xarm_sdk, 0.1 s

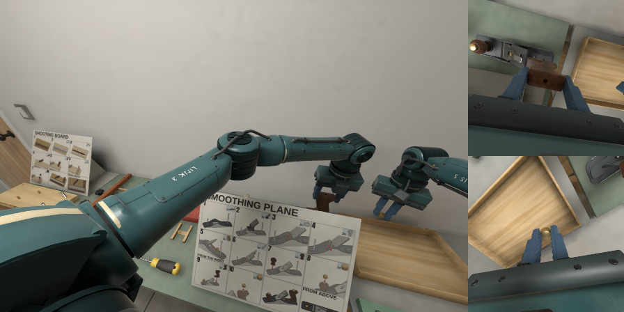R 633 -212 174, 0 0 -100, 13 99 0, 17. L 587 -43 201, 17 4 -99, 26 -97 0, 56. Base. Camera 108 44 597, 74 42 -53, 49 -87 0
right.set_servo_cartesian([633.0, -212.4, 174.4, 179.9, -0.1, 172.3])
right.set_gripper_position(130)
left.set_servo_cartesian([587.4, -43.1, 201.5, 179.9, -9.9, 15.1])
left.set_gripper_position(434)
base.move(0.0, 0.0, 0.0)

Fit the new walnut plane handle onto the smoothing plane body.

right.set_servo_cartesian([632.9, -212.4, 174.5, 179.9, -0.1, 172.3])
right.set_gripper_position(0)
left.set_servo_cartesian([587.5, -43.0, 195.3, 179.9, -9.9, 15.1])
left.set_gripper_position(357)
base.move(-0.2, 0.0, 0.0)
